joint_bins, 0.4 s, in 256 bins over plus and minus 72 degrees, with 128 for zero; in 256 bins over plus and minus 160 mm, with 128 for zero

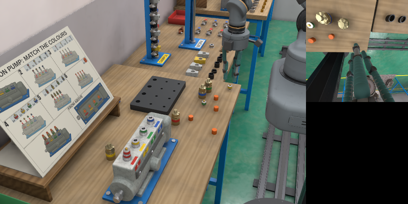R joints 96 -70 38 130 -3 15 -74, 302 -284 822, 0 0 -100, 69 -72 0, 31. Torso joints 753. Base. Camera 182 950 1512, 30 -78 -56, -94 -34 -3

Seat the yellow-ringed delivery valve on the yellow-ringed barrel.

128 127 141 126 132 116 130 61 128 128 128 128
